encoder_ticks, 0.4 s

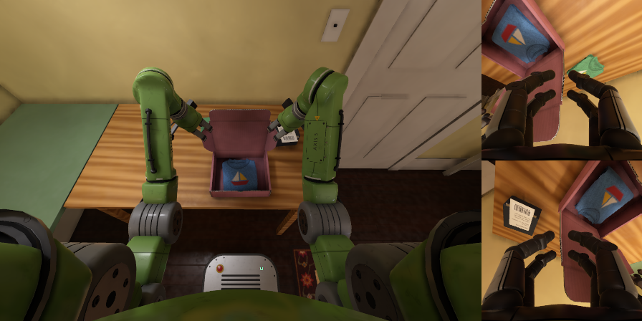R joints -1 -13 79 68 131 150 0, 543 -137 254, 34 21 -92, -59 80 -4, 20, tips 19 -18 146, 18 18 147, -18 18 147, -18 -18 147. L joints -1 -14 81 66 73 -148 -59, 542 142 255, 34 -20 -92, 59 80 4, 19, tips 18 17 146, 18 -18 146, -18 -18 147, -18 17 147. Torso joints 709. Base. Head 0 57. Camera 103 0 742, 54 0 -84, 0 -100 0
2034,1905,2952,2817,3540,3750,2048,20,19,-18,146,18,18,147,-18,18,147,-18,-18,147,2041,1894,2974,2798,2881,358,1380,19,18,17,146,18,-18,146,-18,-18,147,-18,17,147,709,0,0,2048,2048,2699

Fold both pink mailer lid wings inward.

2029,1916,2914,2811,3599,3675,2092,8,18,-12,144,18,7,143,-18,7,143,-18,-6,143,2036,1911,2918,2812,2832,419,1324,5,18,14,145,18,-12,144,-18,-12,145,-18,11,145,705,0,0,2048,2049,2699
